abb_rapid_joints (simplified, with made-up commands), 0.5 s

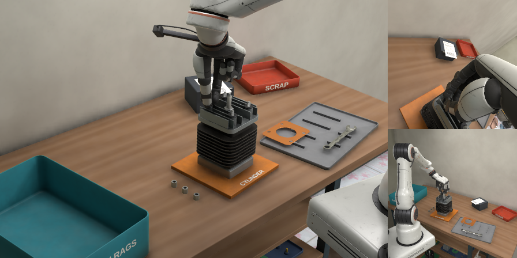R joints -40 9 111 -62 73 83, 529 228 205, -1 0 -100, 74 -67 -1, 1, tips 21 55 176, 34 78 178, 8 76 177, -14 60 79, -31 59 72. Torso joints 508. Base. Camera -661 964 904, 75 -44 -49, -49 -87 2
MoveAbsJ [-39.8,8.8,111.5,-62.0,72.7,83.0], v10, fine, tool0;
g_MoveTo 0.5;
Set_thumb [21.3,55.1,176.1];
Set_index [33.5,77.7,177.9];
Set_middle [7.8,76.1,176.6];
Set_ring [-14.1,60.3,79.5];
Set_little [-31.0,59.3,72.0];
Set_torso [507.7];
Set_base [0.0,0.0,0.0];

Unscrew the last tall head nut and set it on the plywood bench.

MoveAbsJ [-31.0,-2.9,125.0,-46.1,34.8,50.0], v150, fine, tool0;
g_MoveTo 1.5;
Set_thumb [21.1,54.0,176.0];
Set_index [33.6,78.8,177.9];
Set_middle [7.2,76.8,176.8];
Set_ring [-14.3,60.4,79.4];
Set_little [-30.2,58.7,72.8];
Set_base [-0.1,0.0,0.0];
